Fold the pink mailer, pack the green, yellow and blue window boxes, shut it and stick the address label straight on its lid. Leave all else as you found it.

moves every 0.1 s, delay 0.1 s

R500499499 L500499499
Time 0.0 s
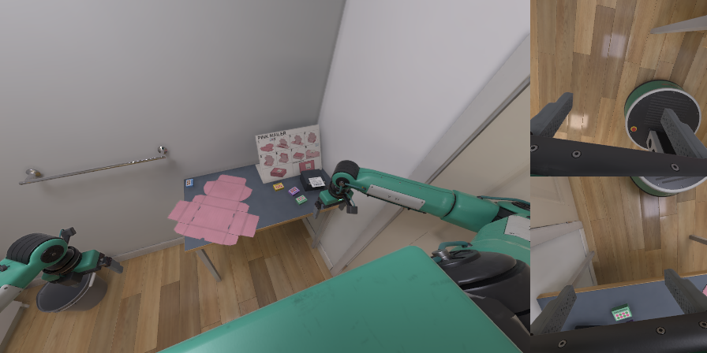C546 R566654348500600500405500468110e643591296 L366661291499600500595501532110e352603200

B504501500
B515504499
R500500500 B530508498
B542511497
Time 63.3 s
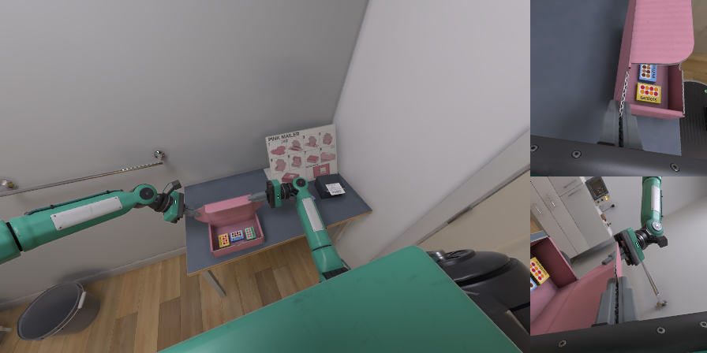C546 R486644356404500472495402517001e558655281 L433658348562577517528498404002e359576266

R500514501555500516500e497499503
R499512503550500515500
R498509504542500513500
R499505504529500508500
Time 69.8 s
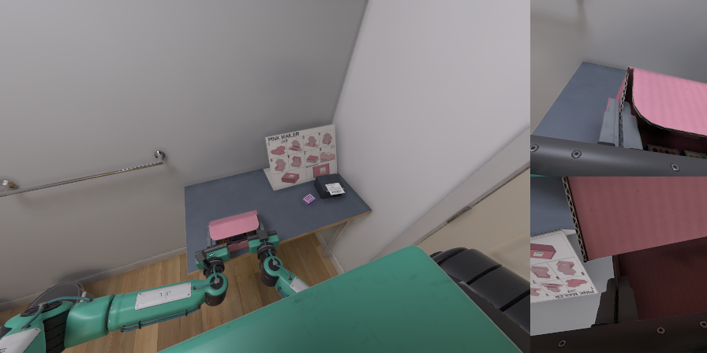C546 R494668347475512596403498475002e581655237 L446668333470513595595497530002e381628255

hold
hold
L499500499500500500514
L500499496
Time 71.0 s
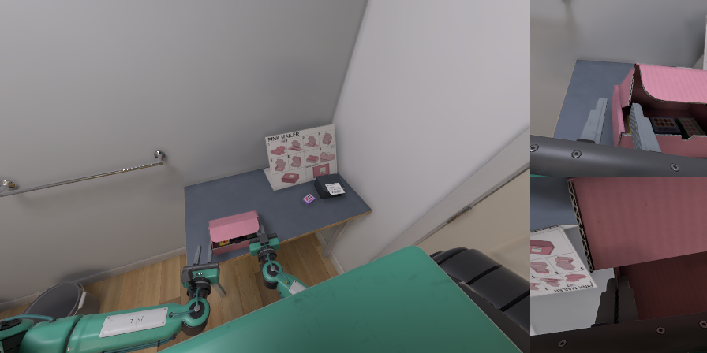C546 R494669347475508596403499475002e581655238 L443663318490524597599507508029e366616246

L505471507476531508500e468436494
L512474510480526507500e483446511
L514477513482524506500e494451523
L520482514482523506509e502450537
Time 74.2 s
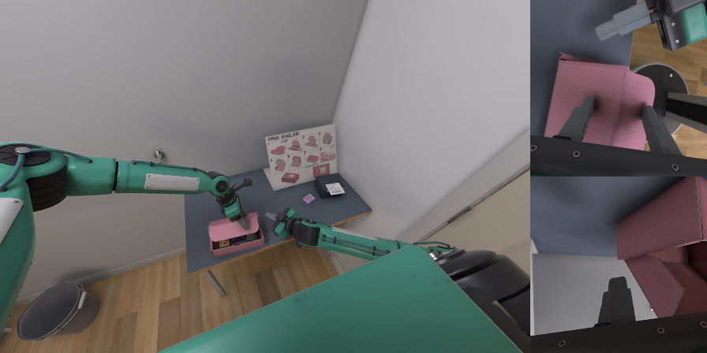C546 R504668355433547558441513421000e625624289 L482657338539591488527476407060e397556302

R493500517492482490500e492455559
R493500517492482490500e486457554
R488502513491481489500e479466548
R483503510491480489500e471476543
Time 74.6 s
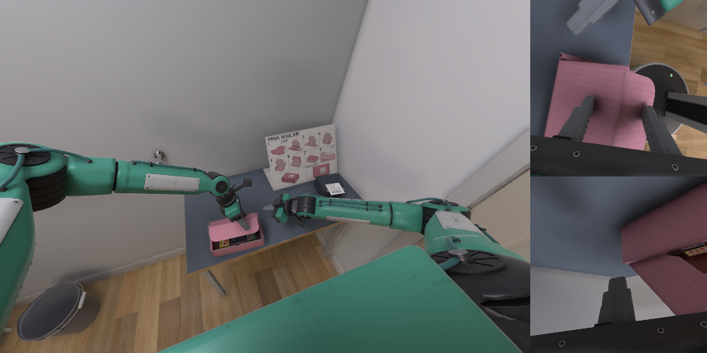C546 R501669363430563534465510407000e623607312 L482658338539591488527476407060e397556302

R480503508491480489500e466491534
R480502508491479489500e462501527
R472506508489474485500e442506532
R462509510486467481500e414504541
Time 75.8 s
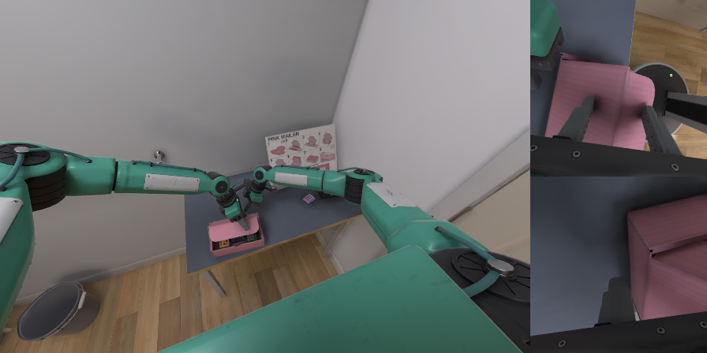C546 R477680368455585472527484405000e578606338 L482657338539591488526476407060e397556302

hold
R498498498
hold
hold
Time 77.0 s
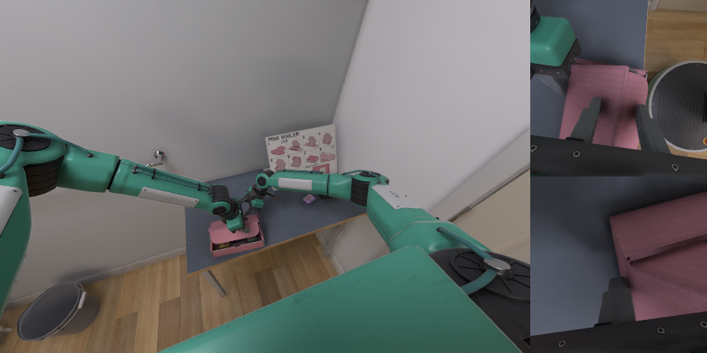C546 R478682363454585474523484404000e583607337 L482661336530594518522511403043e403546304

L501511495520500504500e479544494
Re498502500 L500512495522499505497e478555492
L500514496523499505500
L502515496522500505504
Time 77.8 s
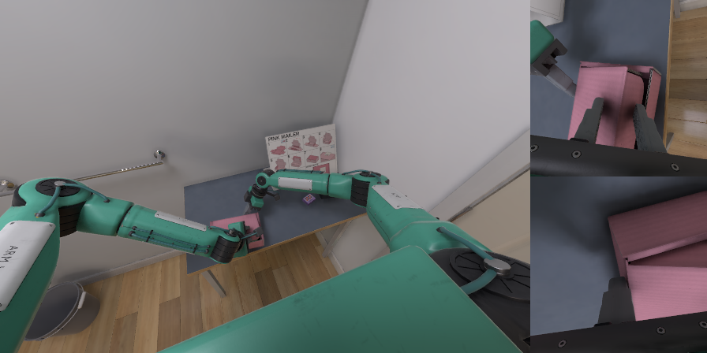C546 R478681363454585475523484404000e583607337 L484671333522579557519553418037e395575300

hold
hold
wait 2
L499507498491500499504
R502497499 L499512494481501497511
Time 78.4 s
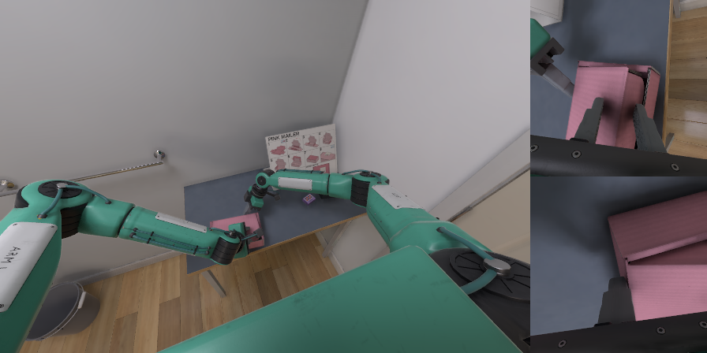C546 R478681363454585475523484404000e583607337 L484671332522579557519554418037e395576300

R518484504501501500500e516487502 L500512493477501495500e502482504
R537470511505502499510 L500509493477500495500e499490501
R552472510514504499507 L501508495483500496500e500499500
R558483503522506499505 L501509497490500498500e501504500
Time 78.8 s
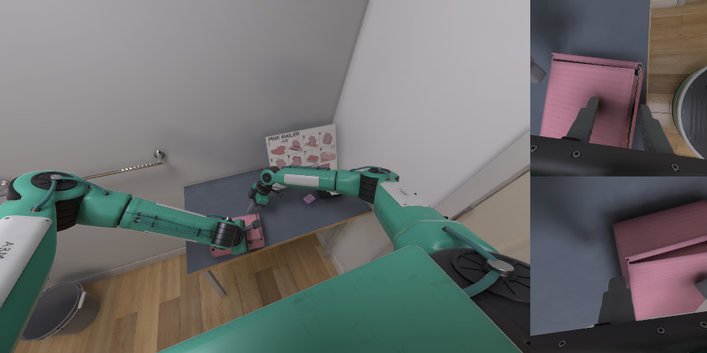C546 R486675365454586478522487403004e591601337 L484676330528591531521526406048e396571300

R561491499526507499500 L500509498495500499500
R561493499528507499505 L500508498498500499503
R560495498529506498500 L499505498500500500500
R560493499530506498504
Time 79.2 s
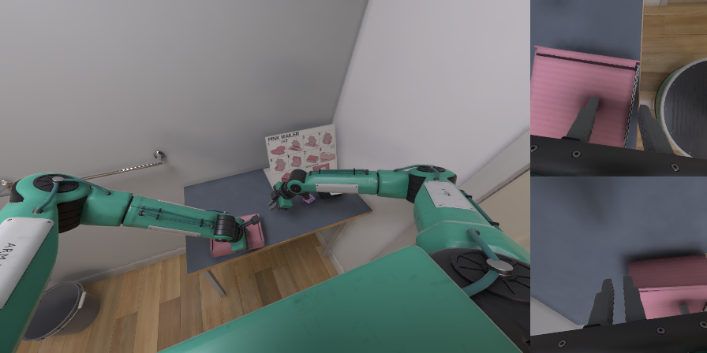C546 R511670366456588514512522403012e618592326 L484679330530593522521516404048e396573301

R557493500529506499500 L499503499
R555495501528506499505
R552497505527507499500
R551500508527507498500
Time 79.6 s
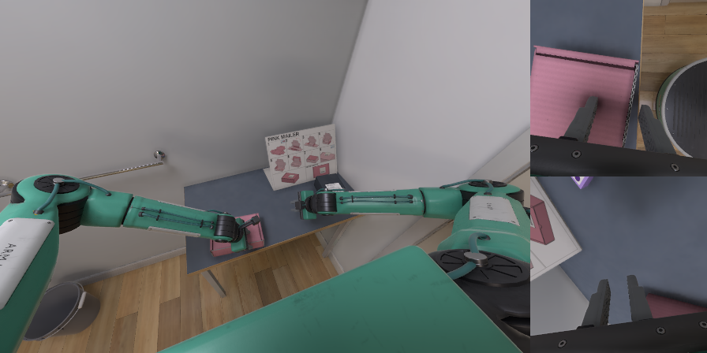C546 R536668366461575553505559420021e637588308 L484679330530593523521517404051e395573301

R549502509527506498504
R550503510527506498500
R550503511528506499505
R554503511530507499500e502510488
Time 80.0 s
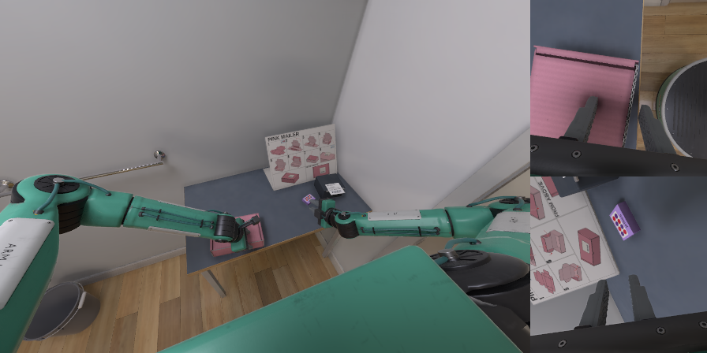C546 R558669370469550581501585447025e644587295 L484679330530593523521517404051e395573301

R557503511531507499500
R550507517529506499500
R539514523524505499500
R522511519515504499500
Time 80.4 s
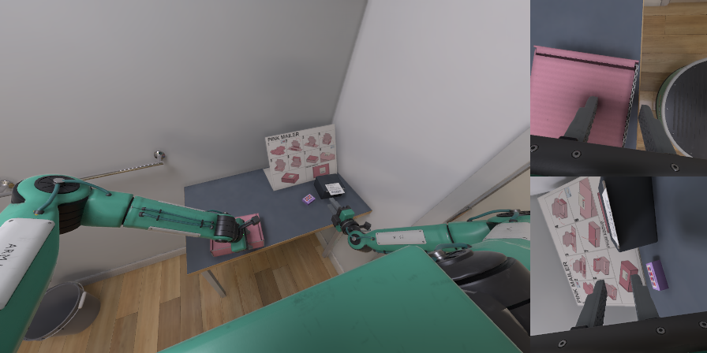C546 R581672375478512597499599487030e644594291 L484680330530593523521517404051e395574301

R507504508506502499503
hold
hold
hold
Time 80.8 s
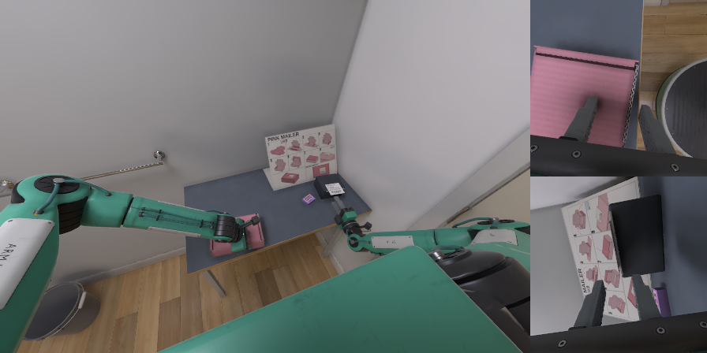C546 R587675380481499598501600501033e641601291 L484680330530593523521517404051e395574301

hold
hold
R498498515499500505495 L499496499
R497498529498500510491 L499489499
R496497529498500511500 L499481499
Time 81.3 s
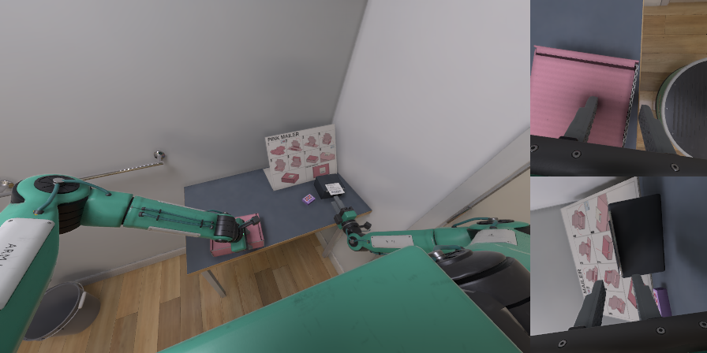C546 R587675382481499598498600500028e640602292 L484679330530593523521517404051e395573301

R497497517498500510494 L498478499499500500489
R498497507499500507500 L492483505498500500500
R499498501500500503481 L485490512497500499480e494487498
R499499499500500500500 L481494516496500499500e491491496
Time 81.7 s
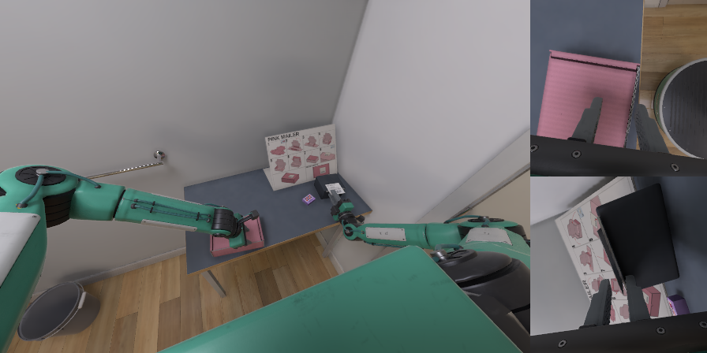C546 R586675391481499598483599498008e638604294 L481671332530593521521515403031e393565300

R499498499500500500500 L480495517495500499490e489498494
R500497499499500504500 L481494517495501499500
R500496499499500507500 L481495516496501498490
R500496499498500508500 L481494516496500499500
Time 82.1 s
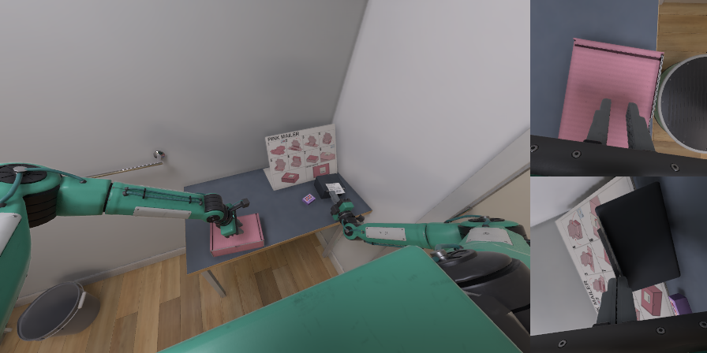C546 R586674391481499598481598497000e638603293 L475669338531594514521508403020e390564298

R500495499498500507500 L481495515496500499490
R499495499499500505500 L481495516496501499500
R499496499 L482495515496501499500
R499497499500500501500 L489496509497500499500
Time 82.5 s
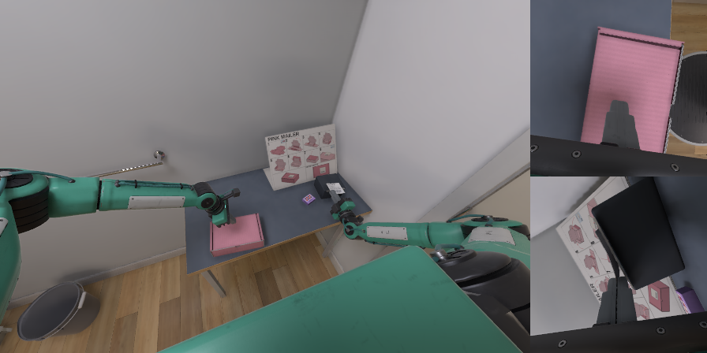C546 R586673391481499598471596495000e639602293 L467667345533594508520502402000e385565296

Le500500500
Re498499504
R500499499
hold
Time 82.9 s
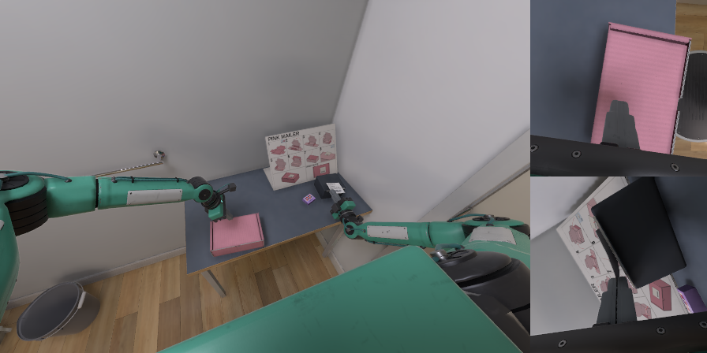C546 R586672391481500598470595495000e639602293 L464666348534594506520499402000e385565295

hold
hold
L498499499
hold
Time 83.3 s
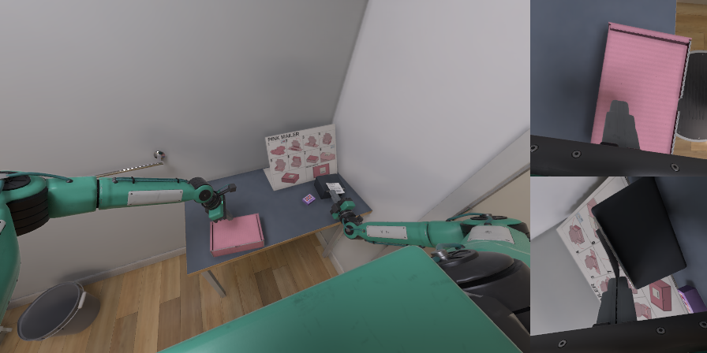C546 R586673391481499598470595495000e639602294 L464667348534594506520499402000e385566295

L498499498
hold
L499499499
hold
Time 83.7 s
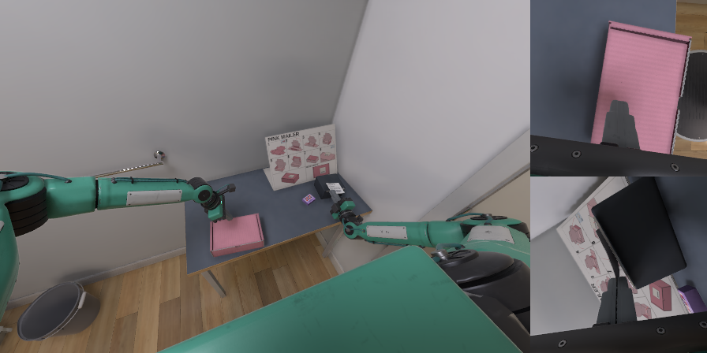C546 R586673391481499598470595495000e639602294 L464667348534594506520499402000e385566295

R492491494500500497500
R478478486500500493500
R462473479499500493500
R449479476497499497500
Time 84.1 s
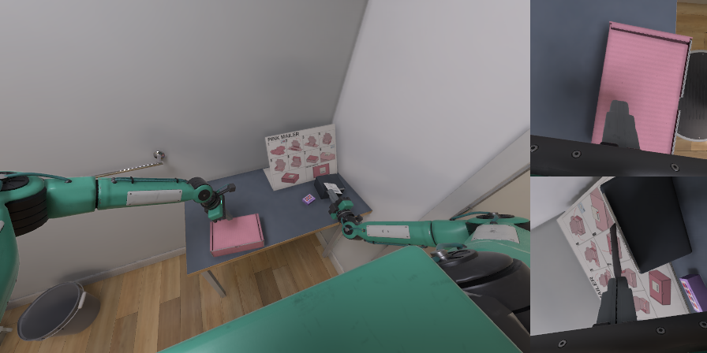C546 R580667388481501598476597494000e640600293 L464667348534594506520499402000e384566295

R443489475495499500500
R440497473495499498500e486521505
R440501472496499496500e482526506
R441501472497498495500e478530506
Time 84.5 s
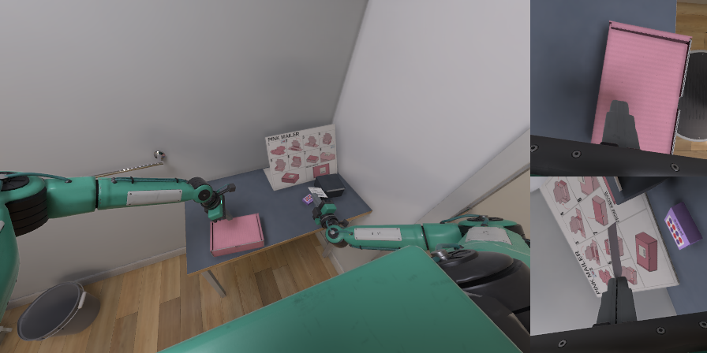C546 R556664377480508598479597487000e638604294 L464667348534594506520499402000e385566295

R441501471497498495500e475533504
R441502471497499495500e470535504
R441502471496499495500e466535504
R441502471496499495500e462535504
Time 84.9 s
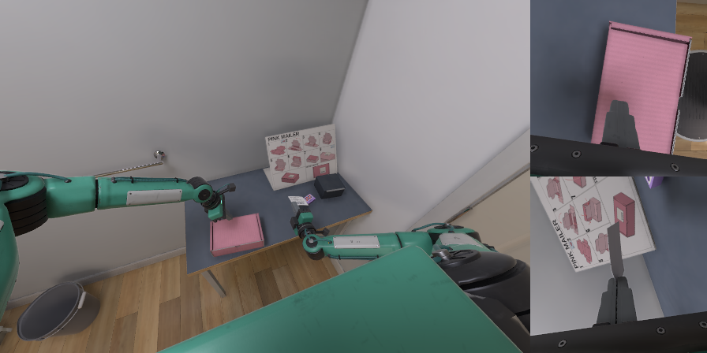C546 R531665366479515597487597482000e627617296 L464666348534594506520499402000e385566295

R441502471496499494500e458535503
R441502472496499494500e454535502
R440502471496498495500e451533501
R441502471497498495500e449531499
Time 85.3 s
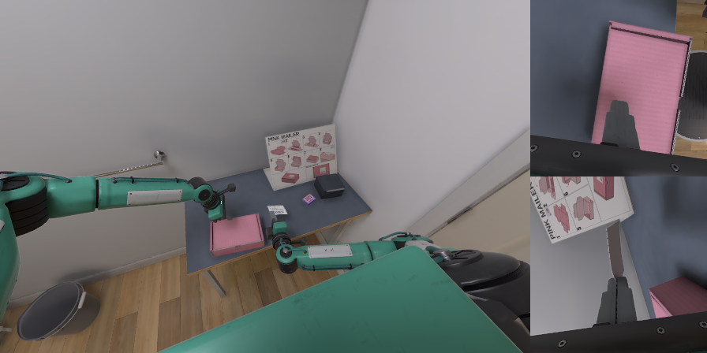C546 R506666354480523595495597476000e610632297 L464667348534594506520499402000e385566295

R441502471497499495500e445528497
R442503471496499495500e443525495
R442502472496499495500e442521494
R441503471496499495500e440518492
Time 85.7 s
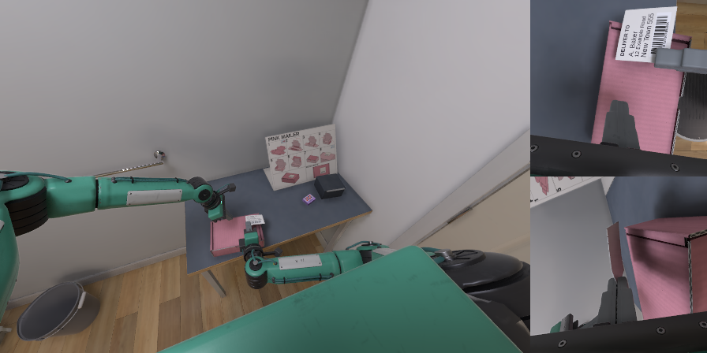C546 R481668342480529594503596471000e588644296 L464666348534594506520499402000e385566295

R454501477497499496500
R478500488
L501499499500500501500
hold
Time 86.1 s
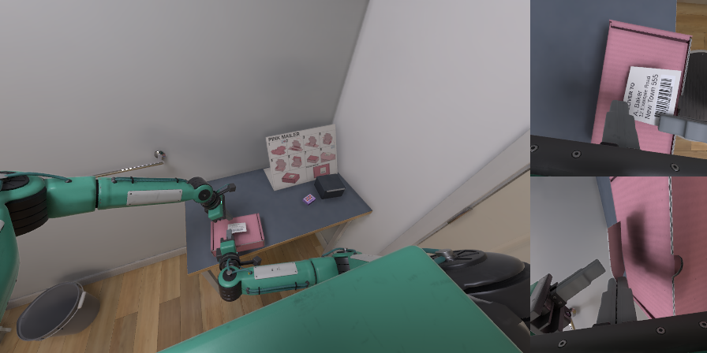C546 R466668335481533592507594468000e569650293 L464667348534594506520499402000e386566296

hold
hold
hold
R501500499
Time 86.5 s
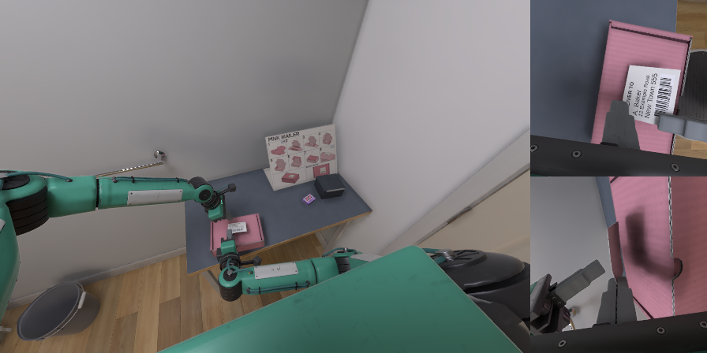C546 R466669335480533592507594468000e569650293 L464667348533594506520499402000e386565296

R502500500
hold
hold
hold
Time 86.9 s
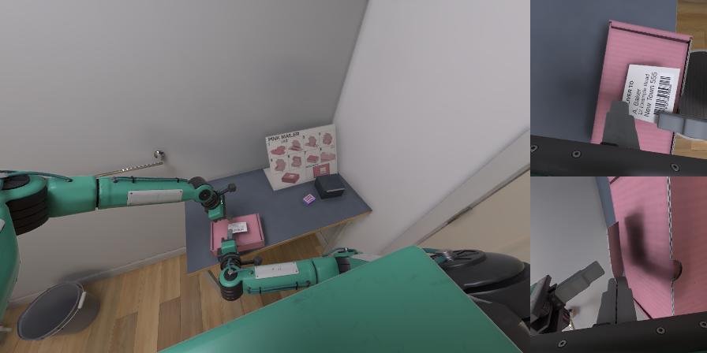C546 R466669335480533592507594468000e569650293 L464667348533594506520499402000e386565296

R498505499500498500500 L506509495
R496510499500497500500 L511518492
R497512499 L512521493
R498510499500499500500 L509518496
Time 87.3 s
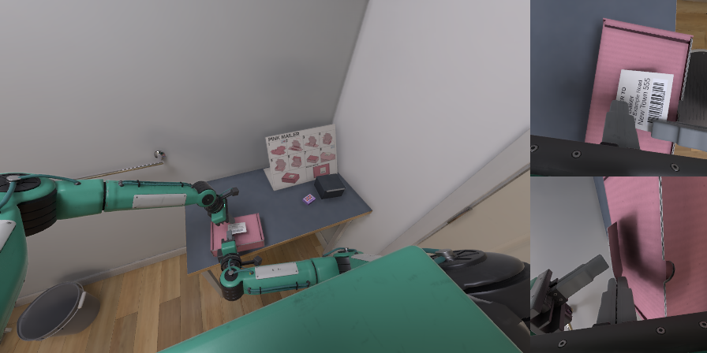C546 R465672336478533592508594468000e570650293 L467672346533594506520499402000e387568296

R500506499 L504514497
L501510498
L501507500
R500499499500500500512 L501506499
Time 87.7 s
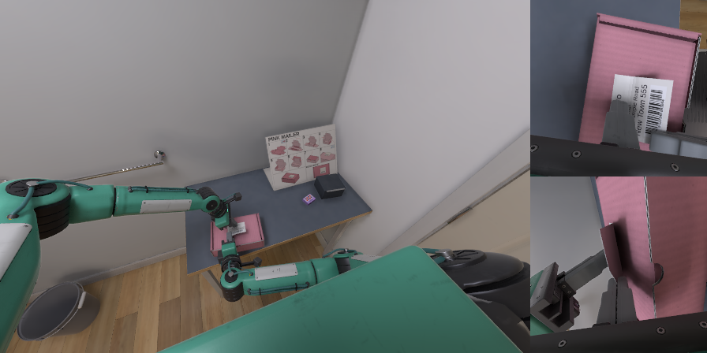C546 R465674336478533592508594468000e569650292 L468677346533594506520499402000e390572297

R500497499 L501506500
R501496497
R504492484
R510486470500500500511e508503492 L500504499
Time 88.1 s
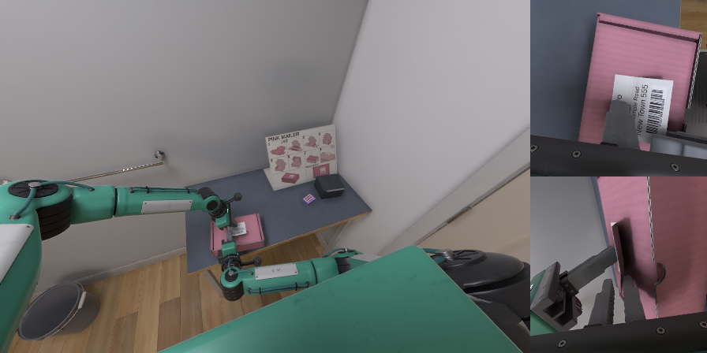C546 R465673333478533592508594468012e570650292 L468678346533594506520499402000e390573298

R525483473 L501498499e501498501
R539481483500501500510 L501493496e500494501
R547480488500502500500 L505493483e496490499
R547480488500502500511 L506498471e495492498
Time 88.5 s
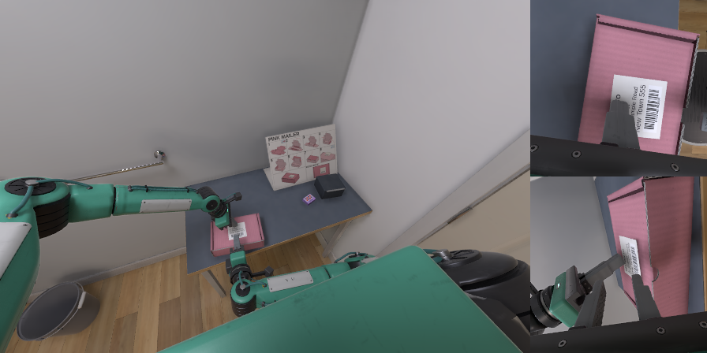C546 R477666325478534592508594467033e578650289 L468676345533594506520499402000e390572297

R547480488501502500500 L505506477e500500500
R543481489501502500500 L502510491
R527489493 L500508499
hold
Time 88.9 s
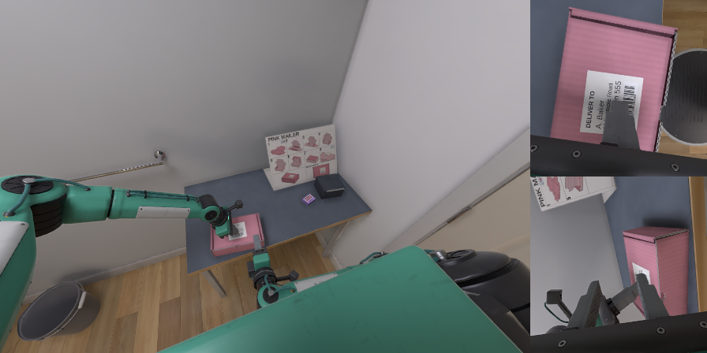C546 R495658320480534592508594467044e595645288 L470678338533594506520499402000e389570298

R500500501
L499504499
L499496499
L496487499500500500515
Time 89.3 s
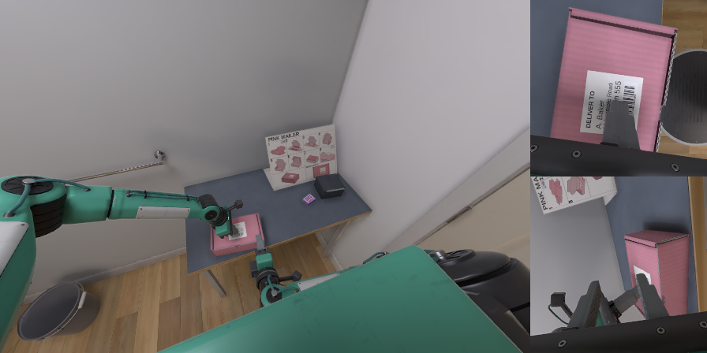C546 R496658320481534592507594467044e597644288 L470678338534594506520499402000e389570298

L483475496
L467468490500501500519e470477481
L458466488e465474475
L457467488500500500515e464476472
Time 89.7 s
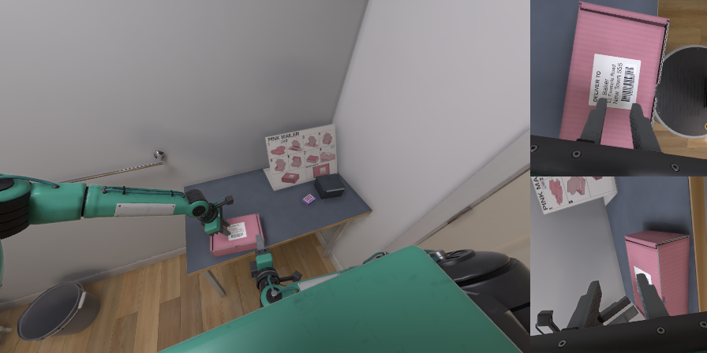C546 R496658320481534592507594467044e597644287 L461667335534594506519499402029e381564293

L458468488e466480468
L461470490e469482468
L476481493
L492492497
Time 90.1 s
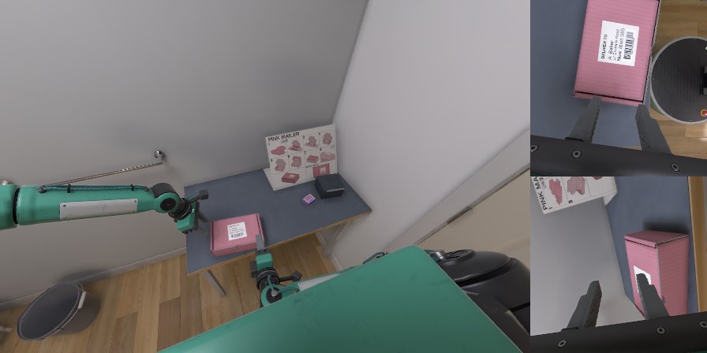C546 R496658320481533592507594467044e598645287 L444655331534594506520499402044e367555280

hold
hold
hold
hold
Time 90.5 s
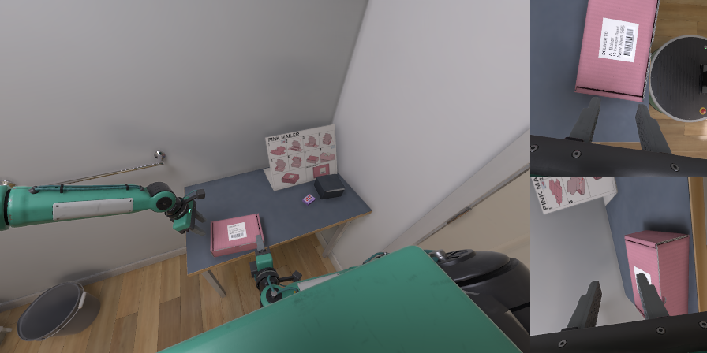C546 R496659320481534592507594467044e598644287 L443655331534594506520499402044e365554278

L501499498
hold
hold
hold
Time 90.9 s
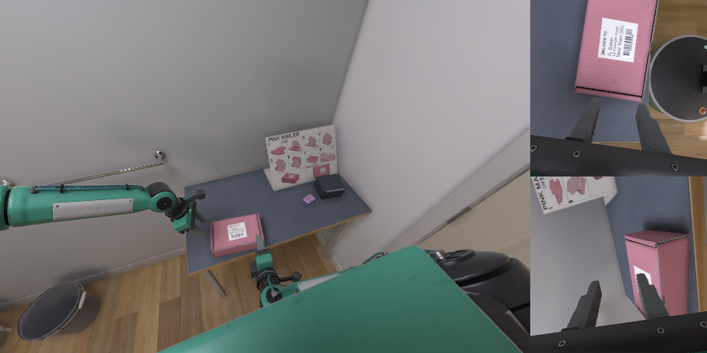C546 R496659320481534592507594467044e598644287 L443655331534594506520499402044e365554278

hold
hold
hold
hold
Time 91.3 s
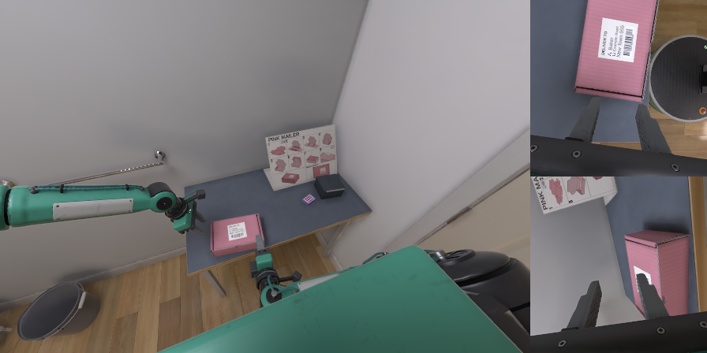C546 R496659320481534592507594467044e598644287 L443655331534594506520499402044e365554278

hold
hold
hold
hold
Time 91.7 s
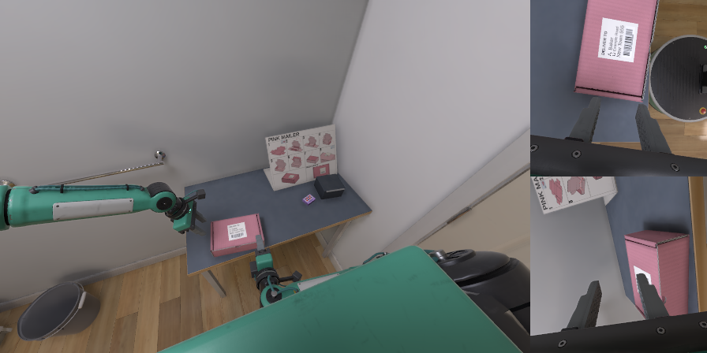C546 R496659320481534592507594467044e598644287 L443655331534594506520499402044e365554278

done
